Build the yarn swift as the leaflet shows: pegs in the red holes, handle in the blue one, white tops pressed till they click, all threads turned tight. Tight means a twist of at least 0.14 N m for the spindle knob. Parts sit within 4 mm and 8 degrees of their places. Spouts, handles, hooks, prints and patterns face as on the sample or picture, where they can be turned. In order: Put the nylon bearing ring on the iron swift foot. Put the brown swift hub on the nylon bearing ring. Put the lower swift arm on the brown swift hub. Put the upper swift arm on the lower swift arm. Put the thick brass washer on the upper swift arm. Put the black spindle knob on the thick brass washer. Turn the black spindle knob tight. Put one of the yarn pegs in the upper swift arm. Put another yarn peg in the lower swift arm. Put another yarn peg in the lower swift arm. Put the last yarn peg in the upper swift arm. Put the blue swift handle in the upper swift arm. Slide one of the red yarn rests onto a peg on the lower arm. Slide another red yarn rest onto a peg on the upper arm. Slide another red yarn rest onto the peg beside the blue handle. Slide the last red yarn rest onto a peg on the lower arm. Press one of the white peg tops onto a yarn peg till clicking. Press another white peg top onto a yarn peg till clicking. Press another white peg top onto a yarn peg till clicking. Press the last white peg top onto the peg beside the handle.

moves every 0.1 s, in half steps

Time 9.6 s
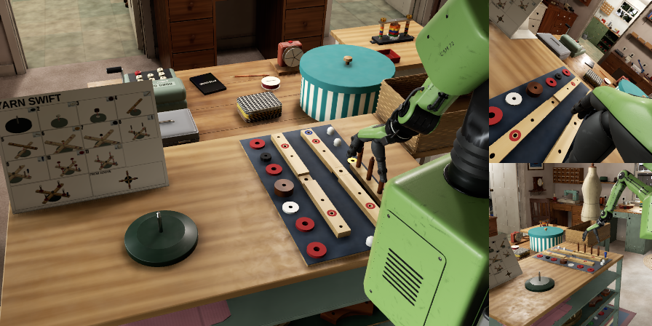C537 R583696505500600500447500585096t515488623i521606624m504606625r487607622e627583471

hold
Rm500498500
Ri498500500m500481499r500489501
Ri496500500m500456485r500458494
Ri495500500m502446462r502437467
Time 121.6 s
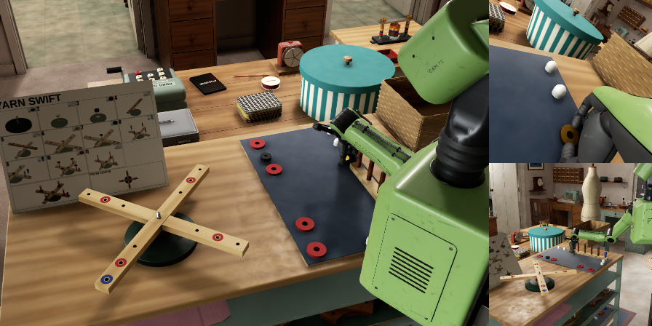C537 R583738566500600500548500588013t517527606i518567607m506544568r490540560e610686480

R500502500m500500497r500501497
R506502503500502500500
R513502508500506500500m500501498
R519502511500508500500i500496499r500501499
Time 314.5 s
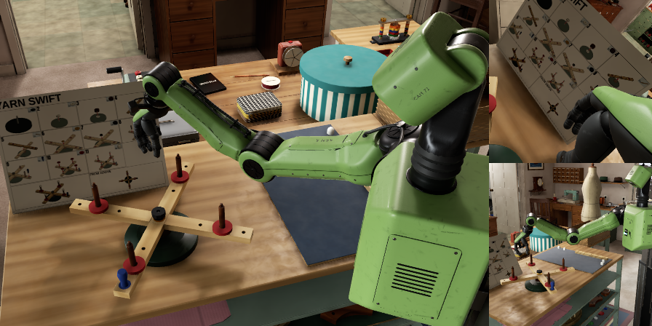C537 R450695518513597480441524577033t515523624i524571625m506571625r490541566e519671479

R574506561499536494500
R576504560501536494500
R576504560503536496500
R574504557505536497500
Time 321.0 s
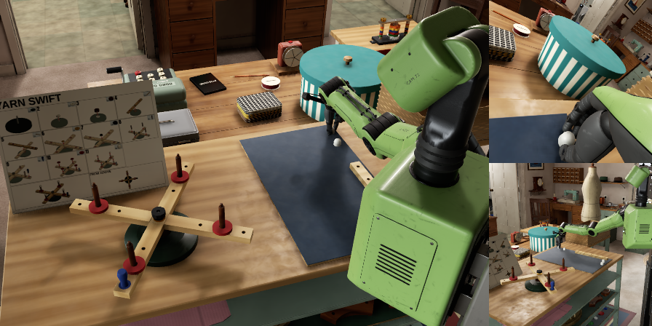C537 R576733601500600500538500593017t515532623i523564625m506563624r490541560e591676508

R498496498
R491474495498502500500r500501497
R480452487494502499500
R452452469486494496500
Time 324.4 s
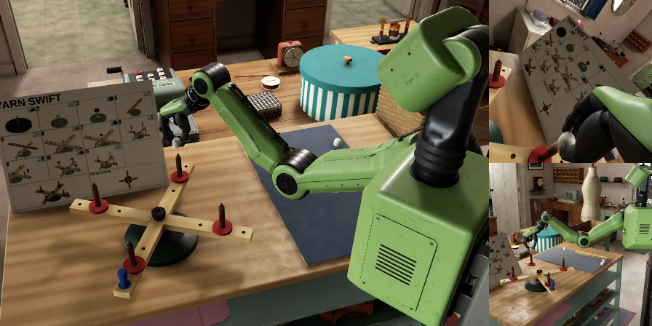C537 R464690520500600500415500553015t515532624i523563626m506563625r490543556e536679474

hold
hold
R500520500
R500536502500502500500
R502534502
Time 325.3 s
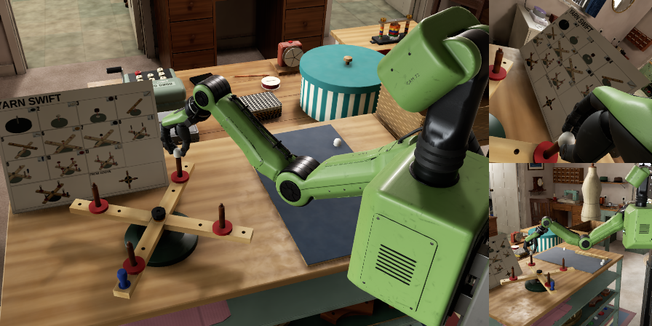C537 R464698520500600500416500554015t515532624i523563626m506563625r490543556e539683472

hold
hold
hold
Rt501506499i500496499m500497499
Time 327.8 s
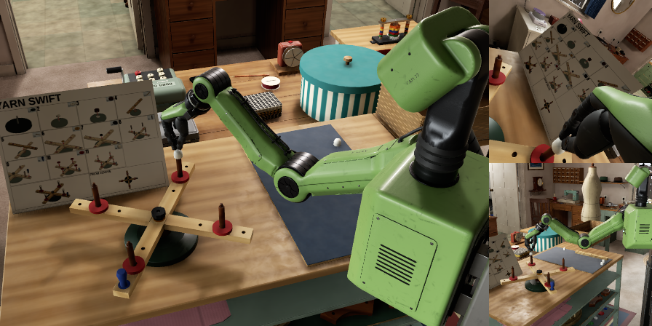C537 R464693520500600500416500554000t515541624i524550625m506550625r491540563e537681473

Rt500503499i499498499r500500497
R500504502
R499510504r499501498
R499514506500502500500
R501516506
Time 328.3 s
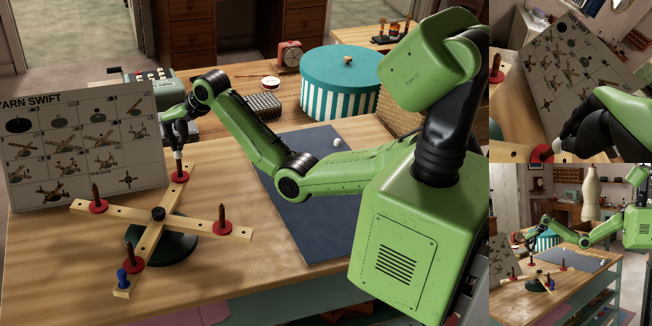C537 R464695521500600500416500554000t515541624i523550625m506550625r490541560e538681473

R503516505
R504518501t501507498i499496499m499497499
R502522500t501506498m500496499r500501499
R502530500r500501498
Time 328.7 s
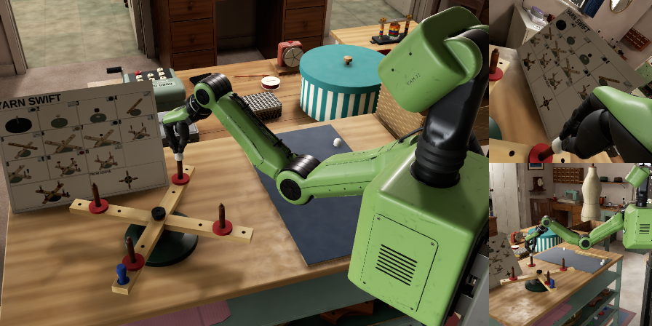C537 R464697521499600501416499554000t515541624i523550626m506548624r490542560e539683473

R500538500
R500544500
R500552500
R502560500r500500501
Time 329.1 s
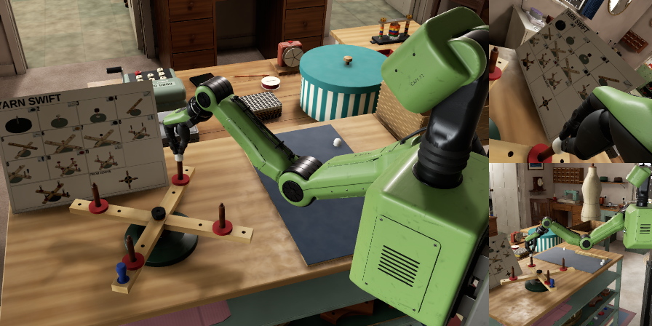C537 R464698522498600502416497555000t515540624i524550626m506546623r490542558e539683473

R502560500
R500560500495500493500
R500558500
hold
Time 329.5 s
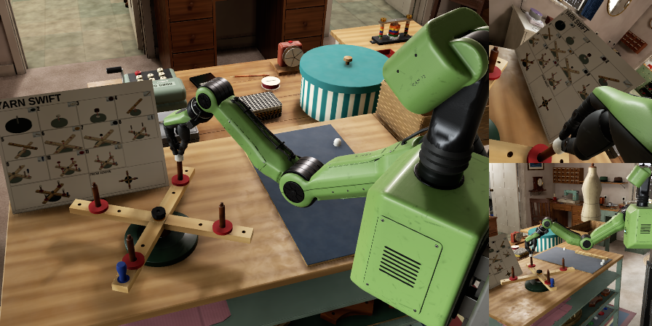C537 R464698522497600502416496555000t515540624i524551626m506546623r490542559e539684473

hold
R502560500
hold
hold
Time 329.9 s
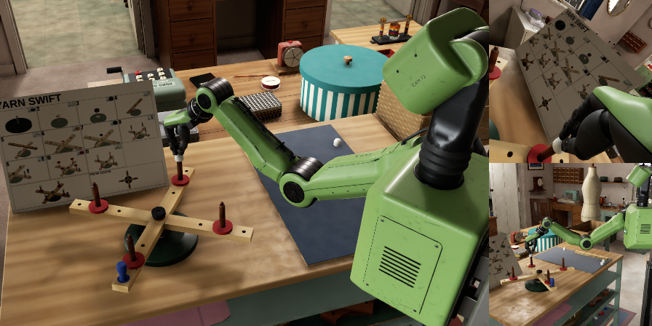C537 R464699522497600502416496555000t515540624i524551626m506546623r490542559e540684473

R500544498
R500528498
R500516498
R500504498r500499500
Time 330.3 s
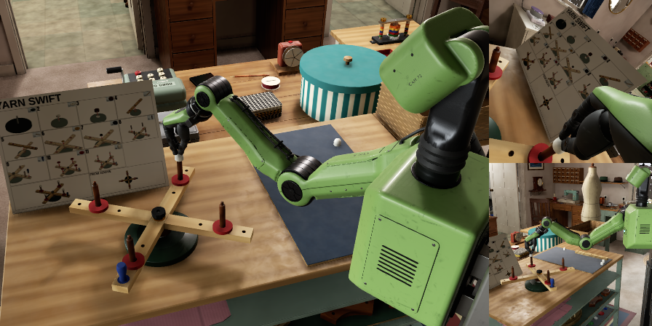C537 R464698521499600501416499555000t515540624i524551626m506546623r490542559e539683473

R500498498t500507498
R500496498
R501492496
R499486494500498500500
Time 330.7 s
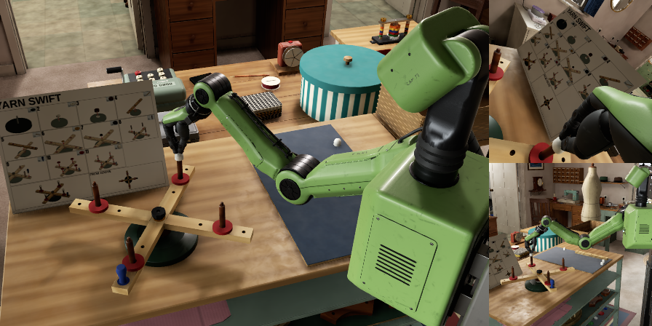C537 R464696521500600500416500554000t516541624i523550626m507547625r490541559e538682473

R499480494t500507498m499500499
R499476494t500504499i500498499m499501500
Rt500505499
R500494500t500506498i499497499m500499500
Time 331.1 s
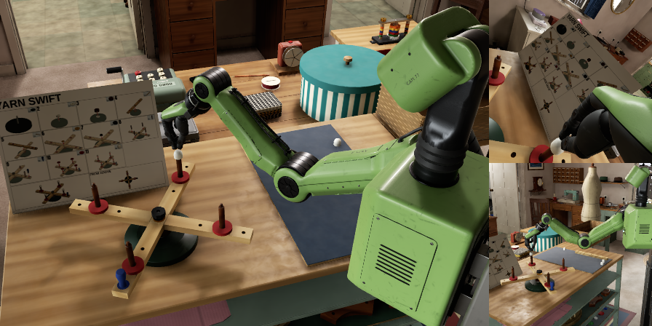C537 R464692520500600500416500554000t516542624i524550625m506549625r490541559e537681473

Rt500508497i498496498m500498498r500501499
Rm500497498r500501498
Rt500509497i499495498r500501498
Rt500510497i499494498m500496499r500501498
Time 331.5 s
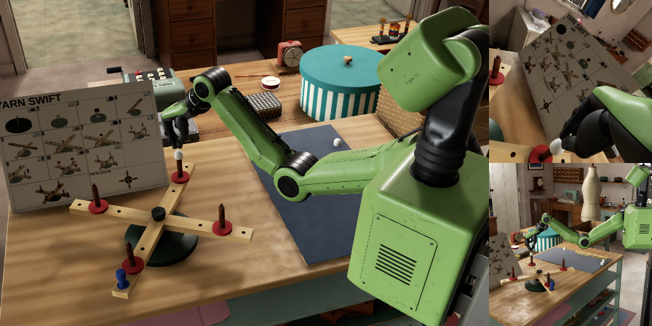C537 R464692520500600500416500554000t516543624i524551625m506549624r489542558e537681473

Rt500502499i499497499m500499500r500501498
R504490503498502500500t500500499i499499499m500501500r500500499
R517470511496508497500t499493500i501507501m500509501r500498503
R535466521493514495500t499485501i501516501m500518501r500499506
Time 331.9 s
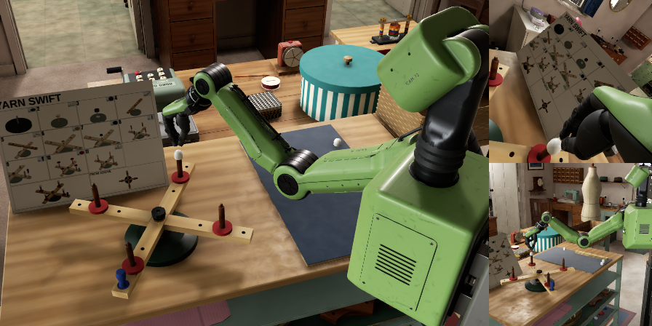C537 R466689521501600499417501556000t516541624i524552625m506551625r490542557e537679475

R555490536489524490500t499482501i500517500m500520501r501498508
R568514544487530490500t500487500i499513499r501499507
R574524547487534490500r500499504
R576526548489534490500
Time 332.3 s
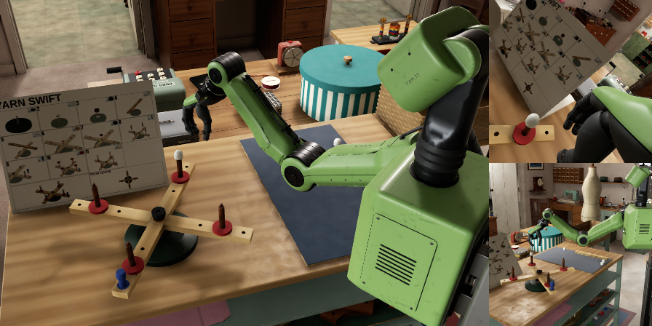C537 R480690529506599490431512572032t515523624i524570625m506571626r490540566e543679481

R576526548490534488500
R576526548492534489500
R578526548493536491500
R578528546495536491500
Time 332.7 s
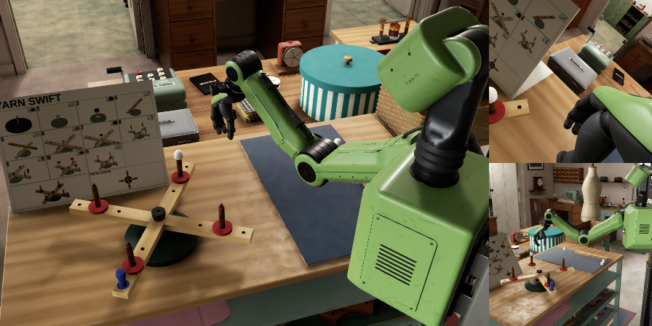C537 R496696539509598481454521586033t515523624i524571625m506571626r490540566e551681488

R578526546495536491500
R578524546497536492500
R580526546499536492500
R582528546499536492500
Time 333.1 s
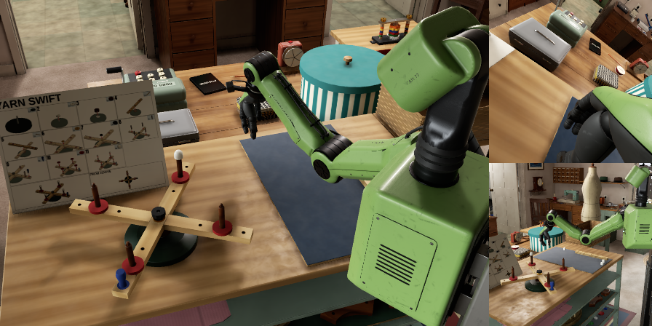C537 R513701549509597476480526595033t515523624i524571625m506571626r490540566e562683494

R582526544501536492500
R582526544503536494500
R582526544505536495500
R582526544507536495500
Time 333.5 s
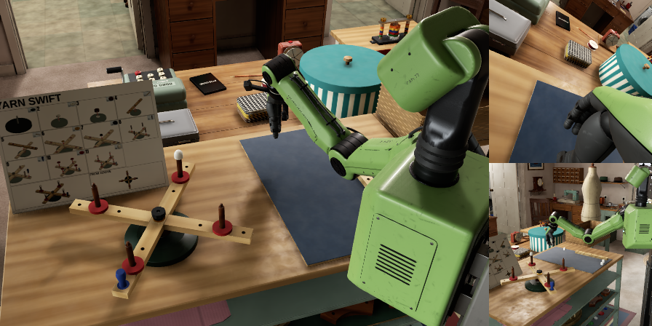C537 R531707559506597475508525597033t515523624i524571625m506571626r490540566e573684498

R583526542509534495500
R585528543509534495500
R587526543511536496500
R587526543512536498500
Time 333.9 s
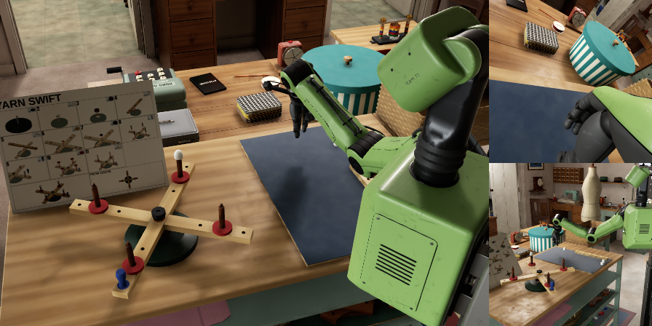C537 R546712568504598479531519593033t515523624i524571625m506571626r490540566e584685501

R587528543512534498500
R587528543514532498500
R589528543518532499500
R585526539518530499500
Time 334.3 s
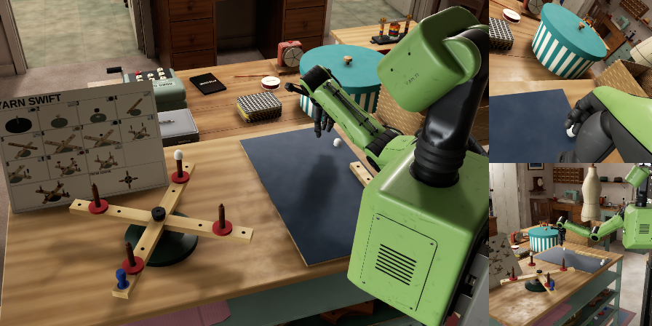C537 R568719579501600491557507582033t515523624i524571625m506571626r490540566e595685503

R574522533516524500500
R553516524512518500500
R525508510
R506500503
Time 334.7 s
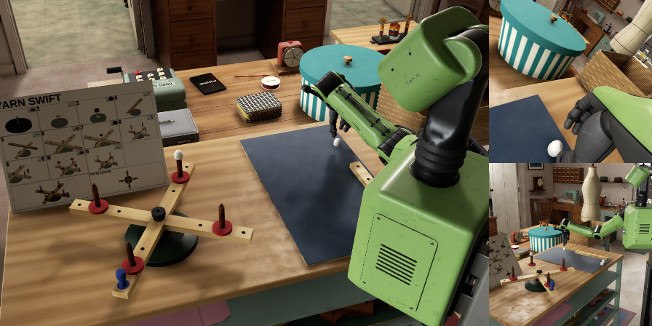C537 R579723585500600499568501574033t515523624i524571625m506571626r490540566e601684503

R500498498502500500500
hold
hold
R500516500500498500500
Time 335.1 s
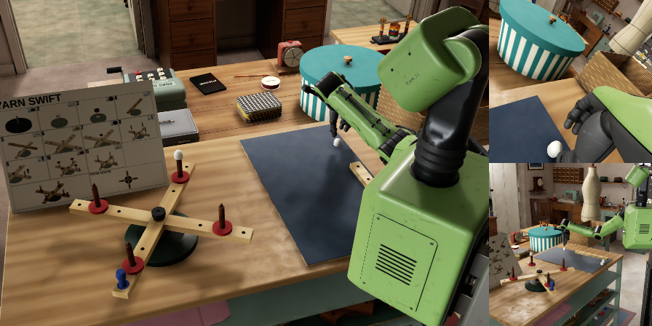C537 R579723585500600500568500574033t515523624i524571625m506571626r490540566e601684503

R500534498500496500500
R500540498500494500500
R500534500500494500500t500504500i500496500m500495500
R500526500500496500500t500505500m500494500
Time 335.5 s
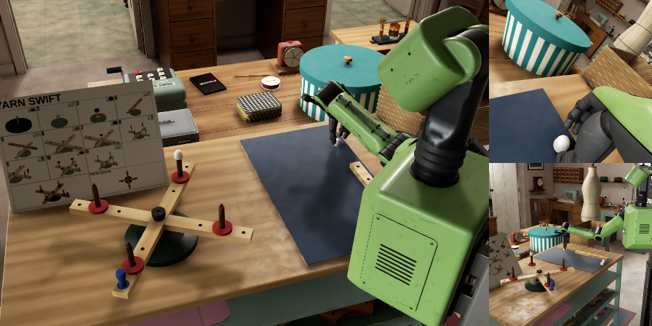C537 R579730585500600500565500576032t515523624i524570625m506570626r490540566e602687501

R498518500500496500500t500505500i500496500
R498510498t500502500i500499500m500498499
Rt500506498i500497499m500497498r500500498
R500500500t500501500i500499500m500498500r501500500
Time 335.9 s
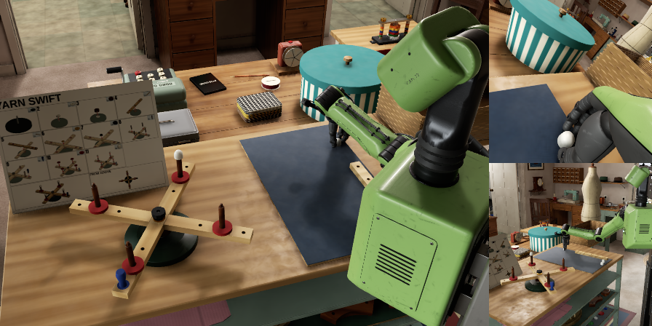C537 R579733584500600500564500577023t515528624i524566625m506565625r490540566e602688501

Rt500505499i500498500m500497500r500500499
Rt501509498i499496499m500495499r500500497
Rt501512497i499494499m500494498
Rt501509498r500500497
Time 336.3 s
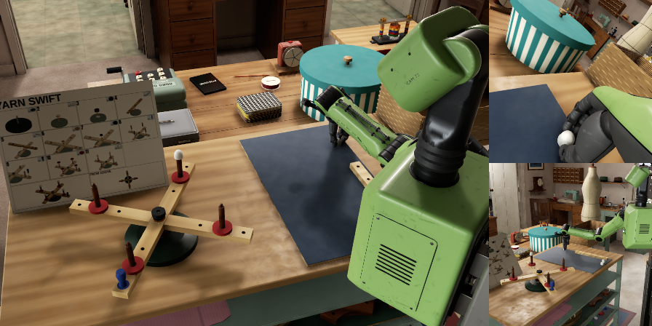C537 R579733585500600500564500577016t516532623i523565625m506562625r490540563e602688501

Ri500494499r500500497
Rt500510497i499494498m500494498
Rt500511497i499494498r500501497
R498496500i499494498r500501497
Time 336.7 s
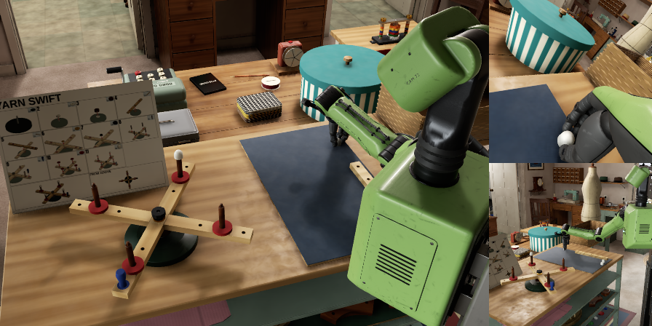C537 R579733585500600500564500577016t515532624i523564625m506561625r490541559e602687501

R492476499500502500500t501512497
R482456497498500500500r500501498
R458462494496488501500
R433480488494474501500
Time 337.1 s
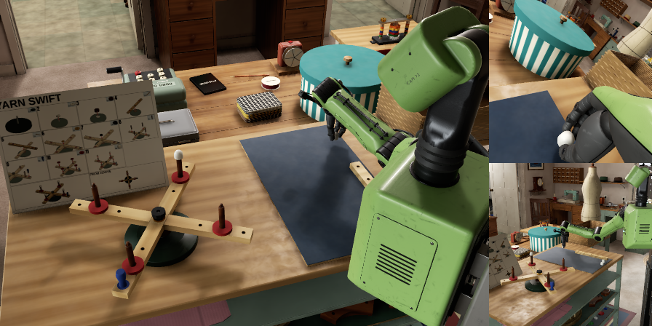C537 R575726584500600499561501579015t515532624i524564625m506561625r490542556e599686502

R421488486494466501500
R421488488494464501500
R421490488496466501500
R421490486498466502500
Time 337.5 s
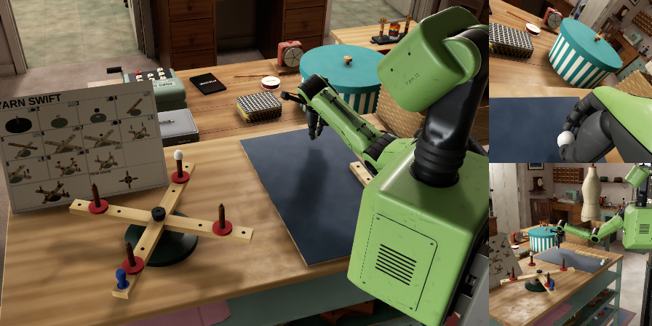C537 R558724581500600494539506592015t515532624i524564625m506561625r490542556e591687501

R421490486500466502500
R421490486502464502500
R421490486502464502500
R421490486504466503500
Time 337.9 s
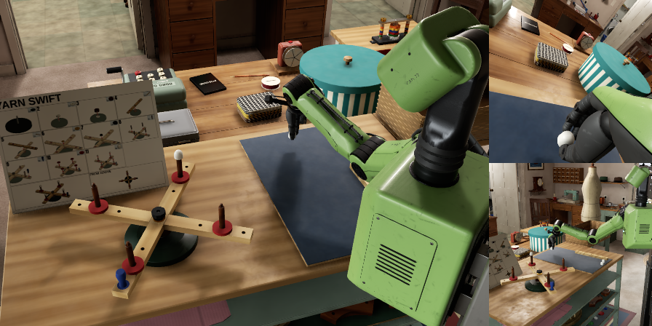C537 R541722578501600495513505599015t515532624i524564625m506561625r490542556e583688499

R421488484504466503500
R424490483506466501500
R431490486506470503500
R443492490506476503500
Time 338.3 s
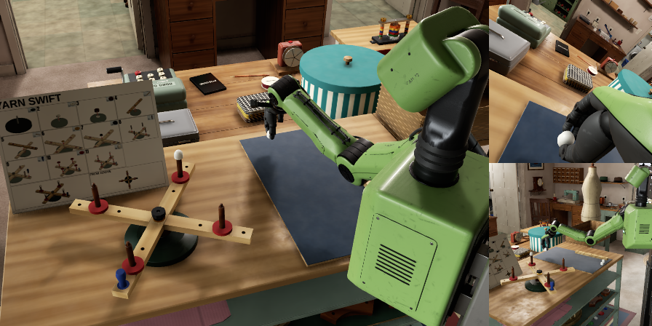C537 R525719575501600499488501599015t515532624i524564625m506561625r490542556e575688497

R467496493504486501500
hold
hold
hold
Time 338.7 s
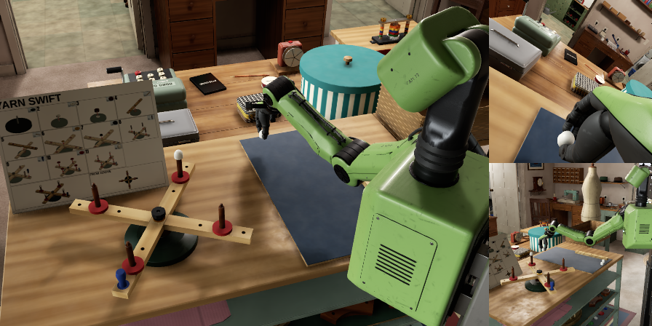C537 R521719574500600500482500598015t515532624i524564625m506561625r490542556e573688496

hold
hold
R500492500e500492500
R500478500e500478500
R500462500e500464500
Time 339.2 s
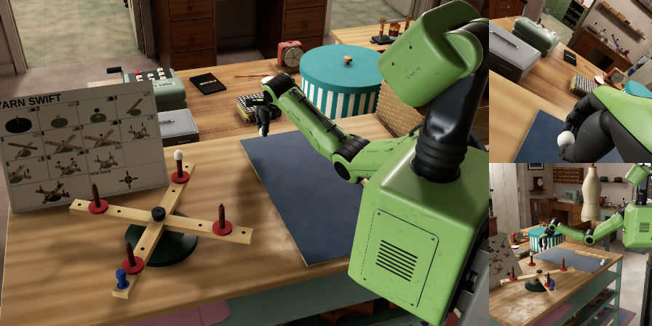C537 R521716574500600500482500598015t515532624i524564625m506561625r490542556e573686496

R500452500e500456502
R500446500e500454502
R500454500t500513496r500501499e500458500
R500462500e500460500
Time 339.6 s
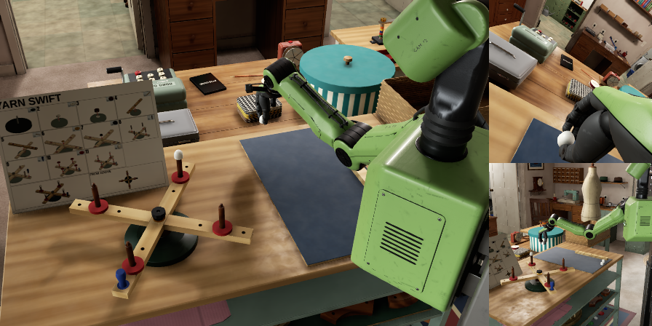C537 R521705574500600500482500598015t515532624i524564625m506561625r490543556e573676497

R500460498e500460500
R500460498e500460500
R500460498e500460500
R500460500e500460500
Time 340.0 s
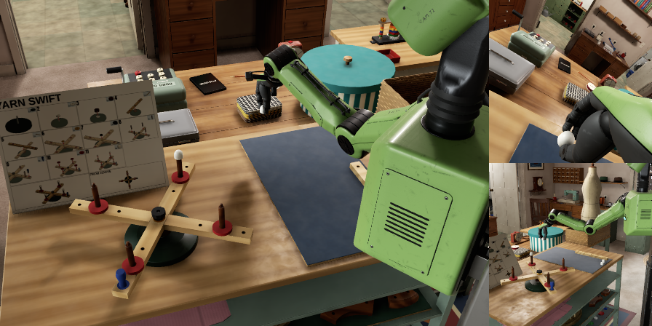C537 R521696574500600500482500598015t515532624i524564625m506561625r490543555e573667496

R500460500e500460500
R500466500e500462498
R500478500e500466498
hold
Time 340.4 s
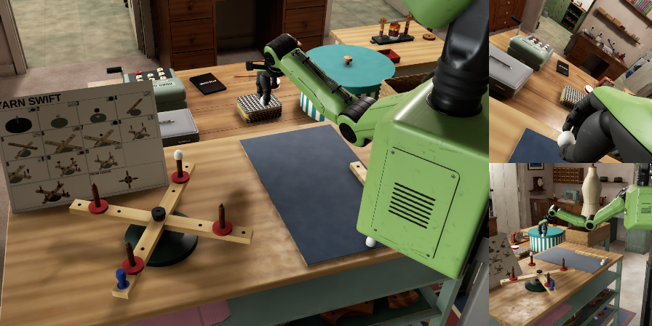C537 R521690574500600500482500598015t515532624i524564625m506561625r490543555e573659496

hold
R498498500
hold
hold
